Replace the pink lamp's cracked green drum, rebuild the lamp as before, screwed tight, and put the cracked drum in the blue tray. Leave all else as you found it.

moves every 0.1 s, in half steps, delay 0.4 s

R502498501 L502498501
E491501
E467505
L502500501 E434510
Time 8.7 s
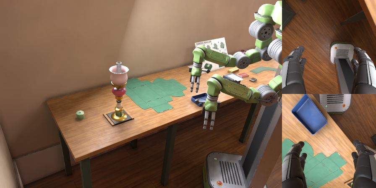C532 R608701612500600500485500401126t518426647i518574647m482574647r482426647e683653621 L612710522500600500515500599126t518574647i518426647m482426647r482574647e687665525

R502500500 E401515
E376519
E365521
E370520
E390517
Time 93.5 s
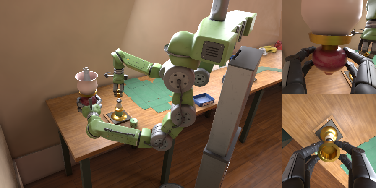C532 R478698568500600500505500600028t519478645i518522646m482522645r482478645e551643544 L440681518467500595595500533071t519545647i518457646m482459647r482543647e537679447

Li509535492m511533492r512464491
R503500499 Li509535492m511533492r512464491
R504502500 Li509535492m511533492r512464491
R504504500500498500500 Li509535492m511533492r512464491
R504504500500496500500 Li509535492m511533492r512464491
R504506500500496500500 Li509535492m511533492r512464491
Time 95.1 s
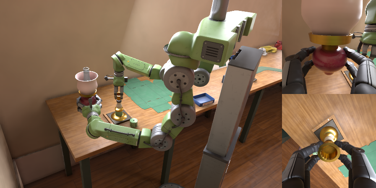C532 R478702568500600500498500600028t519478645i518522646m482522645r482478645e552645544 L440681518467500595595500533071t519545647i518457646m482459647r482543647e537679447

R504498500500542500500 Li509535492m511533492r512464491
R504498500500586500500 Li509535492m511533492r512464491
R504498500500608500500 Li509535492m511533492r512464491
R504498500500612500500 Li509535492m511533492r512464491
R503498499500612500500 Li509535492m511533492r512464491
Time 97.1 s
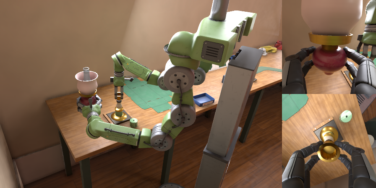C532 R478703568500600500496500400028t519478645i518522646m482522645r482478645e550658545 L440681518467500595595500533071t519545647i518457646m482459647r482543647e537679447

R503498499500612500500 Li509535492m511533492r512464491
R504498500500612500500 Li509535492m511533492r512464491
R504498500499612502500 Li509535492m511533492r512464491
R504498500500612500500 Li509535492m511533492r512464491
R504498500500610500500 Li509535492m511533492r512464491
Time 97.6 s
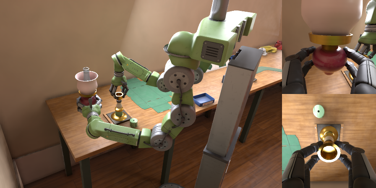C532 R478703568500600500411500454028t519478645i518522646m482522645r482478645e549661545 L440681518467500595595500533071t519545647i518457646m482459647r482543647e537679447

R504498500500606500500 Li509535492m511533492r512464491
R504498500500570500500 Li509535492m511533492r512464491
R504498500500526500500 Li509535492m511533492r512464491
Li509535492m511533492r512464491
Li509535492m511533492r512464491
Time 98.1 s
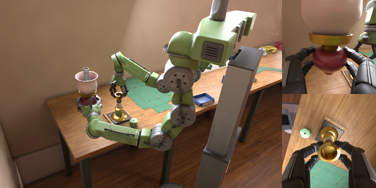C532 R478703568500600500416500554028t519478645i518522646m482522645r482478645e548663545 L440681518467500595595500533071t519545647i518457646m482459647r482543647e537679447

Rt500517493i500475490m500476490r500525490 Li509535492m511533492r512464491
Rt500507498i500490497m500490497r500510497 Li509535492m511533492r512464491
Rt500499500i500500501m500501500r500500501 Li509535492m511533492r512464491
Ri500501500r500499500 Li509535492m511533492r512464491
R503500499500496500500t500498500i500501500m500501500r500499500 Li509535492m511533492r512464491
R503500499500486500500t500498500i500501499m500501500r500498499 Li509535492m511533492r512464491
R503498499499474502500t500497500i500502500m500503500r500497500 Li509535492m511533492r512464491
R503498499499440502500i500502500 Li509535492m511533492r512464491
R503498499502402501500r500499500 Li509535492m511533492r512464491
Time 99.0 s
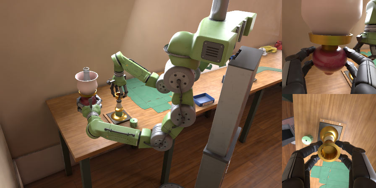C532 R478703568500600500429500570032t519476646i518524646m482524646r482476646e548663545 L440681518467500595595500533071t519545647i518457646m482459647r482543647e537679447

R503498499502384501500i500502500m500501500r500499500 Li509535492m511533492r512464491
R503496499500382500500t499499500i500502500m500501500 Li509535492m511533492r512464491
R504496500500382500500t499498500i500502500m500502500r500498500 Li509535492m511533492r512464491
R504498502500382500500t499498501e502482501 Li509535492m511533492r512464491e497502501
R503498499500382500500r500499501 Li509535492m511533492r512464491
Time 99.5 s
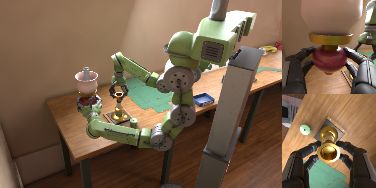C532 R478703568500600500402500521038t519473646i518527646m482527646r482473646e549663545 L440681518468500595595500532071t519545647i518457646m482459647r482543647e537679447

R503498499500382500500m500501501 Li509535492m511533492r512464491
R504500500500382500500 Li509535492m511533492r512464491
R504498500500380500500 Li509535492m511533492r512464491
R504498500500380500500 Li509535492m511533492r512464491
R503496499500382500500 Li509535492m511533492r512464491
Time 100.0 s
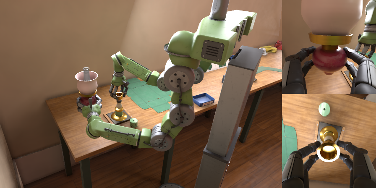C532 R478703568500600500439500421042t518471647i518529646m482529646r482471646e549659545 L440681518467500595595500533071t519545647i518457646m482459647r482543647e537679447

R503498499500382500500i500501501 Li509535492m511533492r512464491
R503498499501380503500 Li509535492m511533492r512464491
R503498499499382502500 Li509535492m511533492r512464491
R504498500500382500500r500499500 Li509535492m511533492r512464491
R504498500500382500500 Li509535492m511533492r512464491
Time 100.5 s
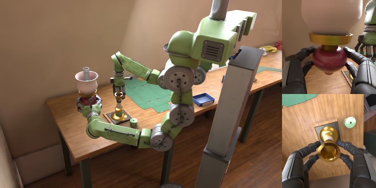C532 R478703568501600500545500411042t518471647i518529646m482530647r482471647e550656545 L440681518467500595595500533071t519545647i518457646m482459647r482543647e537679447

R504498500500382500500 Li509535492m511533492r512464491
R503498499502382501500 Li509535492m511533492r512464491
R503498499502380501500e503476499 Li509535492m511533492r512464491e497502501
R504498500500380500500 Li509535492m511533492r512464491
R503496499498382499500 Li509535492m511533492r512464491
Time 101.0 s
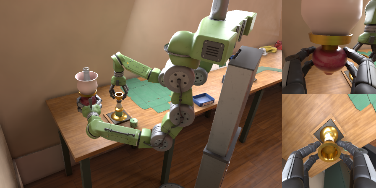C532 R478703568501600500600499502043t518471647i518530647m482530647r482470647e551652544 L440681518467500595595500533071t519545647i518457646m482459647r482543647e537679447

R503498499500384500500 Li509535492m511533492r512464491
R504498500499388502500 Li509535492m511533492r512464491
R504498500499426502500 Li509535492m511533492r512464491
R503498499500472500500 Li509535492m511533492r512464491
R503498499 Li509535492m511533492r512464491
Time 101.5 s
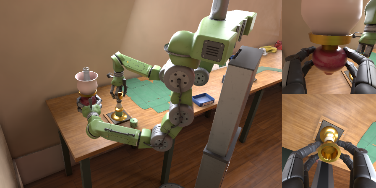C532 R478703568501600500541500591043t518471647i518530647m482530647r482470647e551647544 L440681518467500595595500533071t519545647i518457646m482459647r482543647e537680447

Li509535492m511533492r512464491
Li509535492m511533492r512464491
Li509535492m511533492r512464491
R504496500 Li509535492m511533492r512464491
Li509535492m511533492r512464491
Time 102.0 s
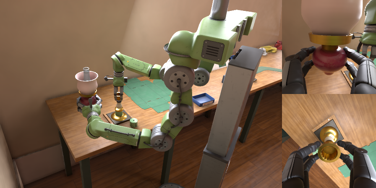C532 R478703568500600500498500600043t518471647i518530647m482530647r482470647e552645544 L440681518467500595595500533071t519545647i518457646m482459647r482543647e537680447

Li509535492m511533492r512464491
Li509535492m511533492r512464491
Li509535492m511533492r512464491
Li509535492m511533492r512464491
Rt500505500i500494500m500494500r500506500 Li509535492m511533492r512464491
Li509535492m511533492r512464491
Rt500505500i500494500m500494500r500506500 Li509535492m511533492r512464491
R504498500500502500500i500496499m500496499r500503499 Li509535492m511533492r512464491
R504498500500508500500t500509497i500486495m500486495r500513495 Li509535492m511533492r512464491
R503498499499518502500t500515494i500477491m500477491r500523491 Li509535492m511533492r512464491
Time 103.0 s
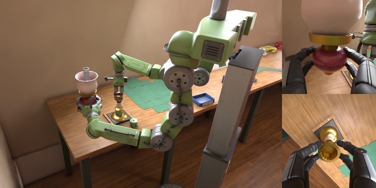C532 R478703568500600500499500600038t518473647i518527647m482527647r482473647e552645544 L440681518467500595595500533071t519545647i518457646m482459647r482543647e537680447

R503496499499544502500t500514495i500480493m500480493r500520493 Li509535492m511533492r512464491
R503496499500582500500r500518494 Li509535492m511533492r512464491
R503496499500608500500t500512496 Li509535492m511533492r512464491
R503496499502618501500t500514495i500479492m500479492r500521492 Li509535492m511533492r512464491
R503496499502618501500t500516494i500476491m500476491r500523491 Li509535492m511533492r512464491
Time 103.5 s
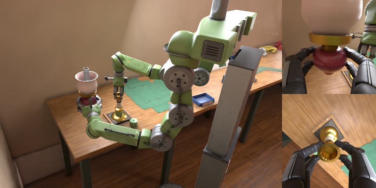C532 R478703568500600500510500600029t518477646i518522646m482523646r482478646e552645544 L440681518467500595595500533071t519545647i518457646m482459647r482543647e537680447

R503496499500618500500t500518493i500474489m500474490r500526490 Li509535492m511533492r512464491
R503496499500620500500r500525490 Li509535492m511533492r512464491
R503496499500618500500t499517493m500475490 Li509535492m511533492r512464491
R503496499500618500500t499516494i500475490r500524491 Li509535492m511533492r512464491
R503496499500618500500 Li509535492m511533492r512464491
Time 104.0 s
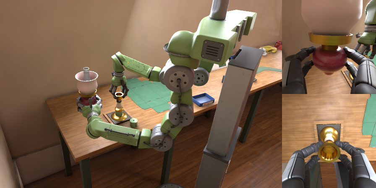C532 R478703568500600500590500543029t519478646i518522646m482522646r482478646e552649544 L440681518467500595595500533071t519545647i518457646m482459647r482543647e537680447

R503496499500618500500 Li509535492m511533492r512464491
R503496499500620500500 Li509535492m511533492r512464491
R503496499500620500500 Li509535492m511533492r512464491
R503496499502618501500 Li509535492m511533492r512464491
R503496499500618500500 Li509535492m511533492r512464491
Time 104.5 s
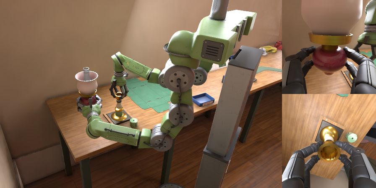C532 R478703568500600500578500438028t519478646i518522646m482522646r482478646e551654544 L440681518467500595595500533071t519545647i518457646m482459647r482543647e537680447

R503496499500618500500i500476490m500476491 Li509535492m511533492r512464491
R503496499500620500500 Li509535492m511533492r512464491
R503496499500620500500 Li509535492m511533492r512464491
R503496499500618500500 Li509535492m511533492r512464491
R503496499500618500500 Li509535492m511533492r512464491
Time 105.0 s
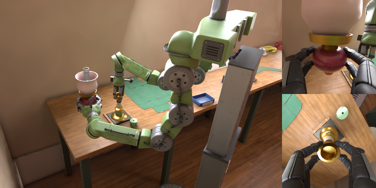C532 R478703568500600500477500403028t519478646i518522646m482522646r482478646e550658545 L440681518467500595595500533071t519545647i518457646m482459647r482543647e537680447

R503496499500618500500 Li509535492m511533492r512464491
R503496499500620500500 Li509535492m511533492r512464491
R503496499500618500500 Li509535492m511533492r512464491
R503496499499618502500 Li509535492m511533492r512464491
R503496499499596502500 Li509535492m511533492r512464491
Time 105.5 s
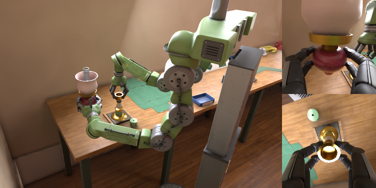C532 R478703568500600500402500479028t519478646i518522646m482522646r482478646e549661545 L440681518467500595595500533071t519545647i518457646m482459647r482543647e537680447

R503496499500550500500 Li509535492m511533492r512464491
Li509535492m511533492r512464491
Li509535492m511533492r512464491
Li509535492m511533492r512464491
Rt500509497i500486496m500486496r500514496 Li509535492m511533492r512464491
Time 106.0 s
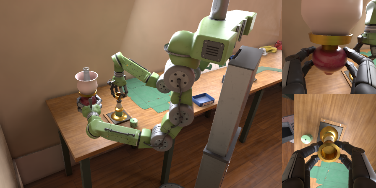C532 R478703568500600500428500570028t519478646i518522646m482522646r482478646e549663545 L440681518467500595595500533071t519545647i518457646m482459647r482543647e537680447

Rt500501500i500499500m500499500r500501500 Li509535492m511533492r512464491
Rt500499500i500501500m500501500r500499500 Li509535492m511533492r512464491
R503496499500498500500t500499500i500501500m500501500r500499500 Li509535492m511533492r512464491
R503498499500492500500t500499500i500501500m500501500r500499500 Li509535492m511533492r512464491
R503498499500482500500t500498500i500502500m500502500r500498500 Li509535492m511533492r512464491
R505498498500458500500t500497499i500503499m500504499r500497499 Li509535492m511533492r512464491
R504498500500418500500 Li509535492m511533492r512464491
R504498500500392500500t500499500i500502500m500502500 Li509535492m511533492r512464491
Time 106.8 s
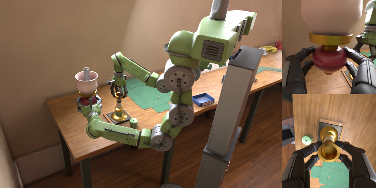C532 R478703568500600500429500570033t519475646i518524646m482524646r482475646e548663545 L440681518467500595595500533071t519545647i518457646m482459647r482543647e537680447

R504498500499382502500t500499501i500502501r500499501 Li509535492m511533492r512464491
R503498499499380502500t500499501i500502501m500501501r500499501 Li509535492m511533492r512464491
R503498499500382500500 Li509535492m511533492r512464491
R504498500500382500500t500499500i500501500 Li509535492m511533492r512464491
R504498500500382500500 Li509535492m511533492r512464491
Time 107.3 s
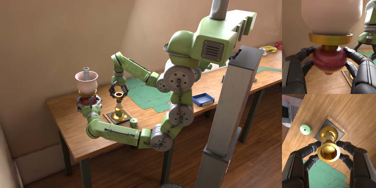C532 R478703568500600500402500521039t519472646i518527646m482528646r482472646e549662545 L440681518467500595595500533071t519545647i518457646m482459647r482543647e537680447

R503498499500380500500 Li509535492m511533492r512464491
R503498499502380501500 Li509535492m511533492r512464491
R503498499500382500500e503480499 Li509535492m511533492r512464491e497502501
R504498500500382500500 Li509535492m511533492r512464491
R504496500500382500500 Li509535492m511533492r512464491
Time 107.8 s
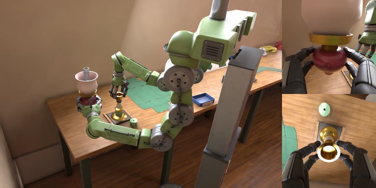C532 R478703568500600500439500421042t519471646i518529647m482529647r482471647e549660545 L440681518467500595595500533071t519545647i518457646m482459647r482543647e537680447

R504498500500382500500 Li509535492m511533492r512464491
R503498499500380500500 Li509535492m511533492r512464491
R503498499499380502500 Li509535492m511533492r512464491
R503498499499382502500 Li509535492m511533492r512464491
R504498500502384501500 Li509535492m511533492r512464491
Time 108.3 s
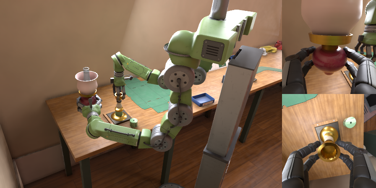C532 R478703568500600500545500411043t519471646i518529647m482529647r482471647e550655545 L440681518467500595595500533071t519545647i518457646m482459647r482543647e537680447

R504498500502380501500 Li509535492m511533492r512464491
R503498499500380500500 Li509535492m511533492r512464491
R503498499500382500500 Li509535492m511533492r512464491
R503496499500382500500 Li509535492m511533492r512464491
R504498500500382500500 Li509535492m511533492r512464491
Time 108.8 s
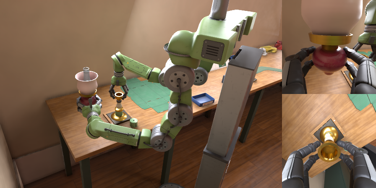C532 R478703568500600500600500501043t519471646i518529647m482529647r482471647e551652544 L440681518467500595595500533071t519545647i518457646m482459647r482543647e537680447

R504498500500382500500 Li509535492m511533492r512464491
R504498500500404500500 Li509535492m511533492r512464491
R503498499499450502500 Li509535492m511533492r512464491
Li509535492m511533492r512464491
R502498501500500500500 Li509535492m511533492r512464491
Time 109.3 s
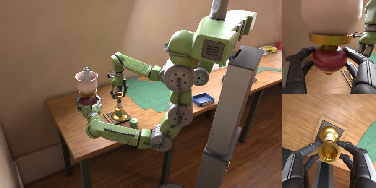C532 R478703568500600500542500591043t519471646i518529647m482529647r482471647e552647544 L440681518467500595595500533071t519545647i518457646m482459647r482543647e537680447

Li509535492m511533492r512464491
Li509535492m511533492r512464491
Rt500505500i500495500m500495500r500505500 Li509535492m511533492r512464491
Li509535492m511533492r512464491
R504498500500502500500t500505500i500495500m500495500r500505500 Li509535492m511533492r512464491
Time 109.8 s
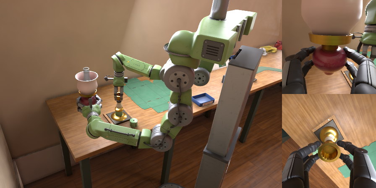C532 R478703568500600500498500600043t519471646i518529647m482529647r482471647e552646544 L440681518467500595595500533071t519545647i518457646m482459647r482543647e537680447

Rt500504500i500495500m500495500r500505500 Li509535492m511533492r512464491
R504498500500508500500t500505499i500492498m500492498r500508498 Li509535492m511533492r512464491
R503498499500518500500t500511496i500484494m500483494r500517494 Li509535492m511533492r512464491
R503498499499542502500t500514495i500479492m500478492r500522492 Li509535492m511533492r512464491
R503496499499580502500i500481493m500480493r500519493 Li509535492m511533492r512464491
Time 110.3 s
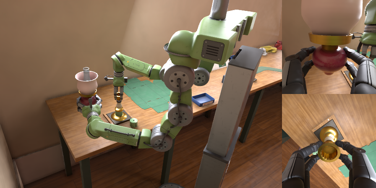C532 R478703568500600500499500600033t519476646i518525647m482525647r482475647e552646544 L440681518467500595595500533071t519545647i518457646m482459647r482543647e537680447

R503496499500608500500i500480493m500479493r500520493 Li509535492m511533492r512464491
R503496499500618500500t499514495i500479492m500478492r500522492 Li509535492m511533492r512464491
R503496499500618500500t499515494i500477491m500476490r500524490 Li509535492m511533492r512464491
R503496499500620500500m500477491r500523491 Li509535492m511533492r512464491
R503496499502620501500i500478491r500522491 Li509535492m511533492r512464491
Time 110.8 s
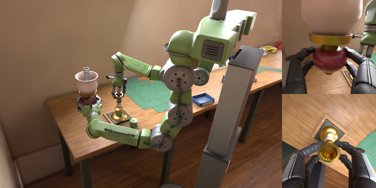C532 R478703568500600500544500590029t519478646i518522646m482523646r482477646e552647544 L440681518467500595595500533071t519545647i518457646m482459647r482543647e537680447

R504496497502618501500t500514495 Li509535492m511533492r512464491
R503496499500618500500 Li509535492m511533492r512464491
R503496499500618500500 Li509535492m511533492r512464491
R503496499500620500500 Li509535492m511533492r512464491
R503496499500618500500 Li509535492m511533492r512464491
